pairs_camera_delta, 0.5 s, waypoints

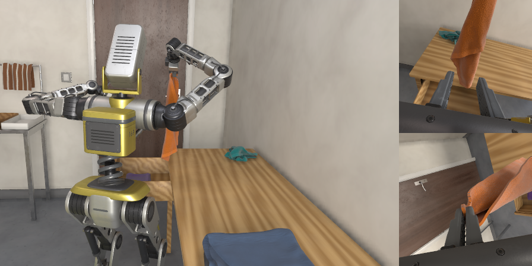R -133 -315 1604, -6 46 89, -4 89 -46, 4. L -387 -157 1640, 88 41 24, 15 24 -96, 37. Base. Camera 1363, 5 -97 -24

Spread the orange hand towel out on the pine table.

R: position x=-7 y=-13 z=-9 rotation rx=+1.4 ry=-2.6 rz=-1.7 grip=-4 | L: position x=-6 y=-2 z=-3 rotation rx=+0.7 ry=+0.5 rz=-1.9 | base forward=+0 left=+0 turn_left=+0.0
